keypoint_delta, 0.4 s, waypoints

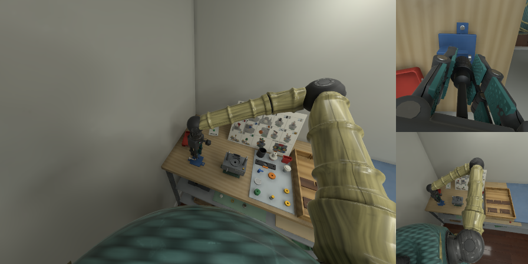R -11 666 470, 0 100 0, -61 0 -80, 25. Base. Head 3 46. Camera 1654, 0 72 69, 100 0 0

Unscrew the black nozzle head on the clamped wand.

R500500500482500485519501520 B500500500 E500500
